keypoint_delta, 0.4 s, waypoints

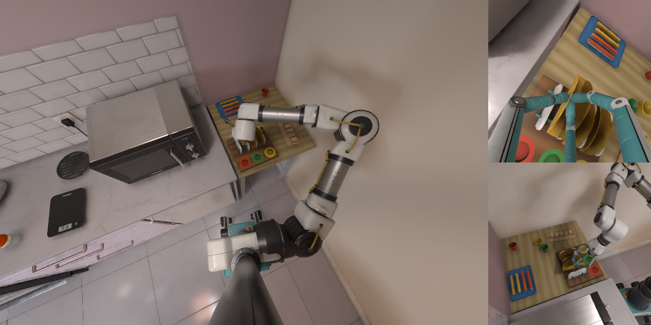R -40 767 501, -15 84 53, 91 -10 41, 2, tips 0 -7 200, 6 5 199, -5 5 200. Base. Camera 1814, 0 92 38, 100 0 0

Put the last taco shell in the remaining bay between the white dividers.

R509513490505500500497501496t500505498i498497499m503496499 B500500500
